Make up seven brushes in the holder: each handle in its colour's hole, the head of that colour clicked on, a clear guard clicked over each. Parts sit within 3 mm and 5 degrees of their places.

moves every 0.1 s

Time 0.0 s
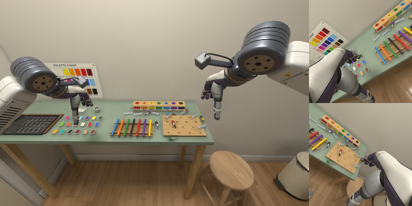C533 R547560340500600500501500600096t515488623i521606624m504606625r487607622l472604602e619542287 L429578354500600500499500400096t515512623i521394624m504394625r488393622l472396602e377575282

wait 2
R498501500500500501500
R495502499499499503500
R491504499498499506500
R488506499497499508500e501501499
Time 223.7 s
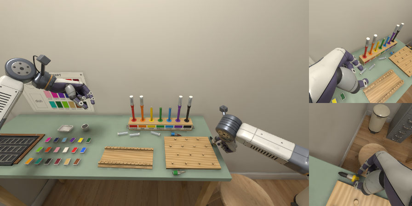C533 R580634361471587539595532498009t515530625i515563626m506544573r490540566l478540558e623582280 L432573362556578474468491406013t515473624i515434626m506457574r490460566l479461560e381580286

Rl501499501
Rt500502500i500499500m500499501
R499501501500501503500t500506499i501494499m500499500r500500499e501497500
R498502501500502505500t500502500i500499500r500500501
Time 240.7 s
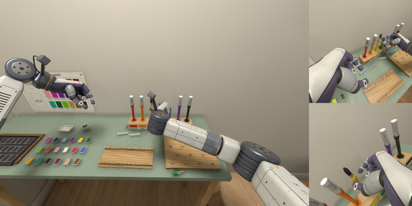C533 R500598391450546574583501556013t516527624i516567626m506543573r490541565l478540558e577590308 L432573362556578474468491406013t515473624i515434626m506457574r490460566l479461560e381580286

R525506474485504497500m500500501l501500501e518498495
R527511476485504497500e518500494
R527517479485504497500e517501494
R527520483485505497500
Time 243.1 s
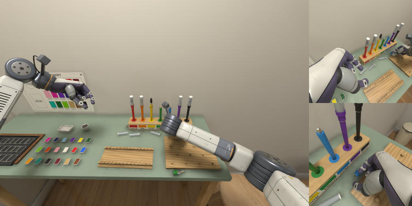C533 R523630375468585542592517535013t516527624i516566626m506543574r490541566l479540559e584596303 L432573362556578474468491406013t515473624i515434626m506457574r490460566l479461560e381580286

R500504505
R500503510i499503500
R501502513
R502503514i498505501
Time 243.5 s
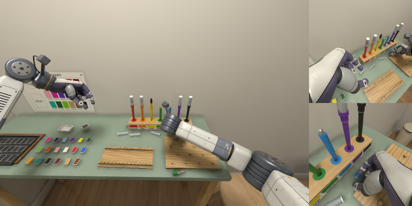C533 R524630379469585542592517535011t516527624i516563624m506543574r490540566l479540559e583596304 L432573362556578474468492406013t515473624i515434626m506457574r490460566l479461560e381580286

R503505514i498506501e498495503
R504505511i498507501
R504500506i498507501
R502490503i499502501
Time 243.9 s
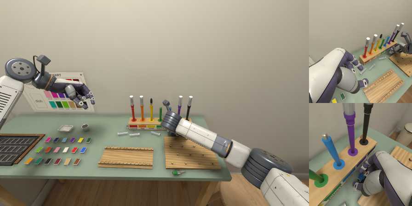C533 R525632383469585541592517535014t516527624i515568625m506543574r490541566l479540559e582594304 L432573362556578474468491406013t515473624i515434626m506457574r490460566l479461560e381580286

R500481501i500498500
R499480500
R500487500
hold
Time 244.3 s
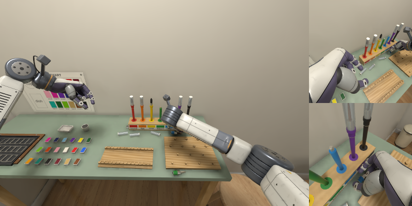C533 R525624383468585542592517535013t516527624i515567625m506543574r490541566l479540559e582592306 L432573362556578474468492406013t515473624i515434626m506457574r490460566l479461560e381580286

Ri500499500
hold
hold
hold
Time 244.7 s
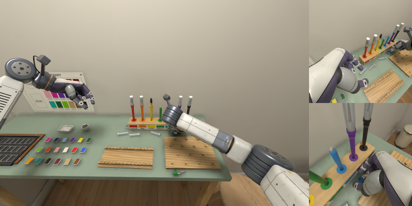C533 R525624383468585542592517535013t516527624i515567626m506543574r490541566l479540559e582592305 L432573362556578474468491406013t515473624i515434626m506457574r490460566l479461560e381580286

hold
hold
hold
hold
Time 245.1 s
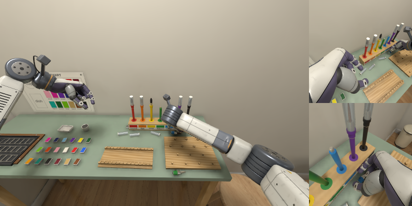C533 R525624383468585542592517535013t516527624i515567626m506543574r490540566l479540559e582592305 L432573362556578474468491406013t515473624i515434626m506457574r490460566l479461560e381580286

hold
hold
hold
hold
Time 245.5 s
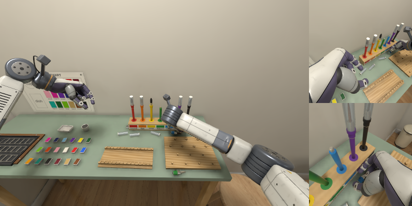C533 R525624383468585542592517535013t516527624i515567626m506543574r490541566l479540559e582592305 L432573362556578474468491406013t515473624i515434626m506457574r490460566l479461560e381580286

hold
hold
hold
hold
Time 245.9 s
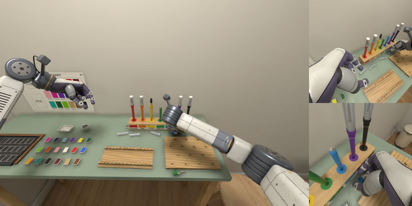C533 R525624383468585542592517535013t516527624i515567626m506543574r490540566l479540559e582592305 L432573362556578474468491406013t515473624i515434626m506457574r490460566l479461560e381580286

hold
R499502499500505496500
R499505497500510491500
R498507497501512488500
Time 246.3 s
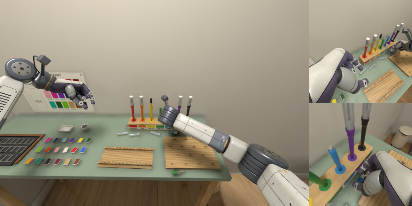C533 R525625383476587543595512529013t516527624i515567626m506543574r490541566l479540559e578592307 L432573362556579474468491406013t515473624i515434626m506457574r490460566l479461560e381580286

R499507498501512488500
R499507498501512489500
R499507498501512488500
R498508499501512488500
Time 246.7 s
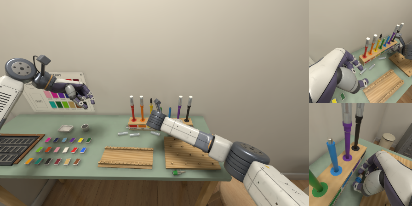C533 R526628382499588547599495512013t516527624i515567626m506543574r490541566l479540559e568592309 L432573362556579474468491406013t515473624i515434626m506457574r490460566l479461560e381580286

R497508499501512488500e469496505
R498507499501511490500
R499506500501509491500
R499507500500505495500
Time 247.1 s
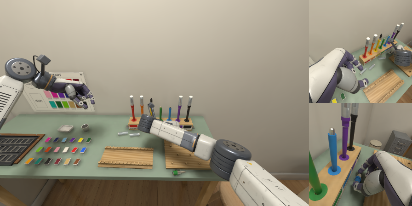C533 R526631382519586547598480497013t516527624i515567626m506543574r490541566l479540559e556591310 L432573362556578474468491406013t515473624i515434626m506457574r490460566l479461560e381580286

R499507500
R500505500
hold
hold
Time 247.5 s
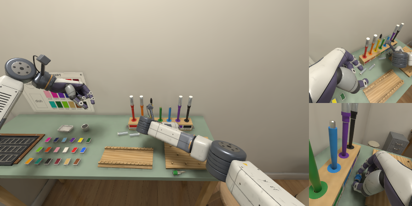C533 R525633382521586546598478495013t516527624i515567626m506543574r490540566l479540559e554591310 L432573362556578474468492406013t515473624i515434626m506457574r490460566l479461560e381580286

Rt500505500i501494500
hold
Rt499505500i500499500
Rt499501499i500496499
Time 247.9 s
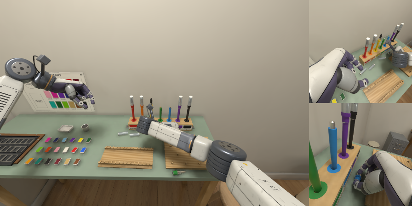C533 R526633382521586546598478495008t515530625i515564626m506543574r490541566l479540559e554591310 L432573362556578474468492406013t515473624i515434626m506457574r490460566l479461560e381580286

R500501500t500505498i501492498m500500499r500500499l500500499
Rt500507498i501491498m500500497r500500497l500500497
hold
Rm500500497r500500497l500500498
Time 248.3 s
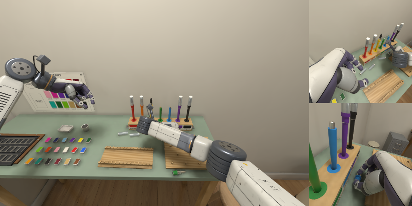C533 R526633382521586546597478495007t515531624i515563626m506544572r490540563l479540556e554591310 L432573362556578474468492406013t515473624i515434626m506457574r490460566l479461560e381580286

Rm500500497r500500497l500500498
Rm500500497l500501498
Rm500500497r500501497l500501498
hold
R500500500m500500498
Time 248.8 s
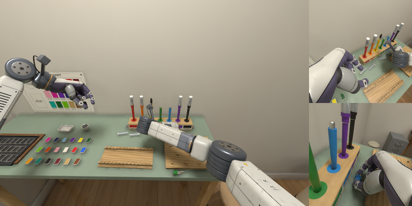C533 R526633382522586546597478495008t515531624i515563626m506544568r491541559l478541554e554591310 L432573362556578474468492406013t515473624i515434626m506457574r490460566l479461560e381580286

R500499500
R500498501t501507498i501491497
R500497501t501508498i501491497m500501499r499501499l500500499
R500495500t501509497i501491497m500501498r499501498e501493503
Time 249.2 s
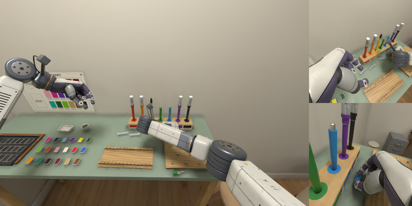C533 R525632382521586546598478495004t515532624i516558624m506544566r490542559l478541553e555591310 L432573362556578474468491406013t515473624i515434626m506457574r490460566l479461560e381580286

R500494500m500501498l500501498e503489504
Rt500506499i501493498m500500498r500501498e502492503
Rt500505499m500500498
R500500500t500502500i501496499
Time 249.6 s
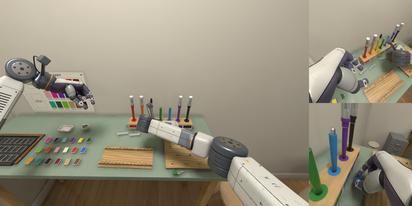C533 R526631382521586546598478495001t515535623i516557625m506545564r490543556l478542552e555588311 L432574362556578474468491406013t515473624i515434626m506457574r490460566l479461560e381581285

Rt500499500i500498499m500500501r500500501l501500501
Rm500499503r500499502l501499502
R501499499500499502500t500502500r500499503
R503498499500497506500i500498500m500500503
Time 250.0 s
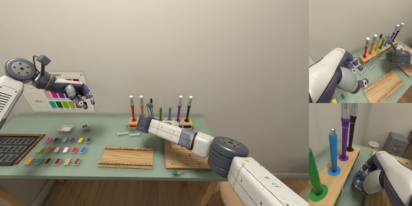C533 R526630381520586546598479496002t515534624i516557624m506544566r490542559l479541553e556588311 L432574362556578474468491406013t515473624i515434626m506457574r490460566l479461560e381580285

R505497498500495509500m500500502l500500501
R506496496499491510500
R506496495499487509500i501496499
R506497494499485507500
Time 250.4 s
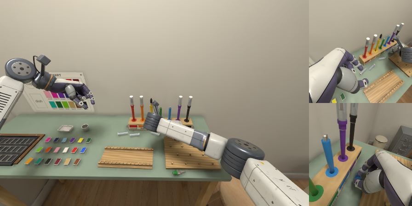C533 R527629380503588547599492508001t515535624i516557625m507544567r490542560l478541554e568589310 L432573362556578474468492406013t515473624i515434626m506457574r490460566l479461560e381580285

R505498494499483505500
R504499494499482503500t499503499e533497493
R504500494500481502500e533495492
R505500494500481501500t500503499
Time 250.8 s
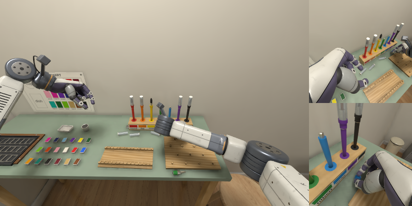C533 R528628377487588545595497532001t515535624i516557625m507544567r490542560l478541554e582589307 L432573362556578474468491406013t515473624i515434626m506457574r490460566l479461560e381580285

R506500494500480500500
R506500494500480500500
R506500495500480500500
R506500495500481500500
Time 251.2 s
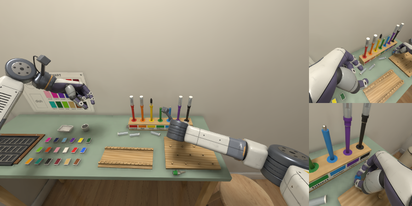C533 R530629375475588539581497558001t515535624i516557625m507544567r490542560l478541554e594588302 L432574362556578474468492406013t515473624i515434626m506457574r490460566l479461560e381581285

R506500496500481500500e527492487
R506500496500481500500e526490487
R507499497500481500500
R508500497500481500500
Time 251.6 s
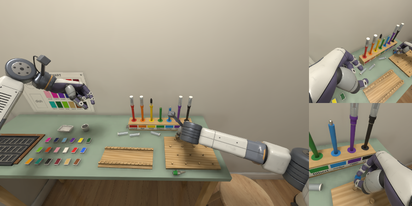C533 R532629373466589531563497578001t515535624i516557625m507544567r490542560l478541554e605584296 L432574362556578474468492406013t515473624i515434626m506457574r490460566l479461560e381581285

R508500497500480501500
R508500498500480501500
R507500499500481500500i500496499
R507500499500482500500
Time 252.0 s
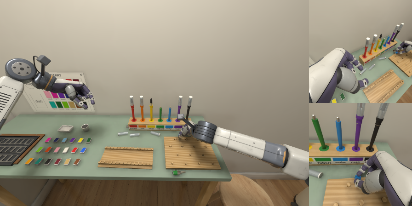C533 R535629372458588520539497592001t515535624i516557625m507544567r490542560l478541554e613581290 L432574362556578474468492406013t515473624i515434626m506457574r490460566l479461560e381581285

R507500499500484500500i500495498
R506500500500487500500t501504499m500500499e510489494
R504499501500490500500
Ri500498500
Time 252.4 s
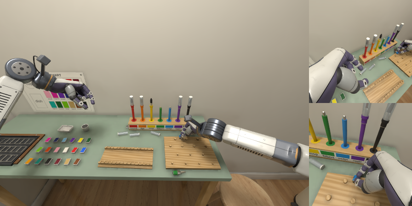C533 R537628371455588512520497598000t516538623i517553623m507544567r490542560l478541554e618577288 L432573362556578474468492406013t515473624i515434626m506457574r490460566l479461560e381580286

Rt500502499i500499500r500500499l501500499
Rt499500501i499502502m500500508r500498507l501498506
Rt499500502i500501502
Ri500499501r500499505
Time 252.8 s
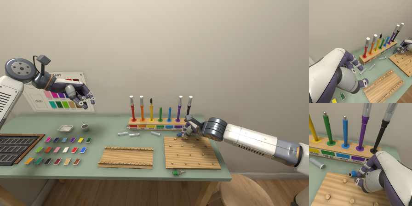C533 R537628371455588511519497598000t515538624i516555626m507543573r490540565l479539559e618577288 L432573362556578474468491406013t515473624i515434626m506457574r490460566l479461560e381580286

Rt500503501i501496500l500500501
Rt500504500i500497500
Rt500506498i500494498m500500499l500500499
Rt501511496i502489496m500500497r500500497l500500498
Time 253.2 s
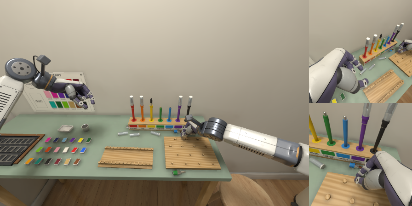C533 R537628371455588511519497598000t515540625i517551626m507544574r490540566l479539560e618577288 L432573362556578474468491406013t515473624i515434626m506457574r490460566l479461560e381580286

Rt500508498i501494498l501500497
Rt500505499i500501500m500500497r500500497
Rt500504499i499502500m500500499r500501500l500501499
Ri500502501m500500501r500501501l500500501
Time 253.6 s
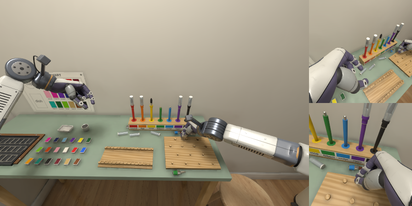C533 R537628371455588511519497598000t515539625i517550625m507544571r490540563l479539557e618577288 L432573362556578474468491406013t515473624i515434626m506457574r490460566l479461560e381580286

Rt500503499m500500502r500500502l500500502
Rt500504499i501500500m500500502r500500502
Rt501507498i501496498m499500500r499500500l500501500
Rm500500498r500501498l500501498
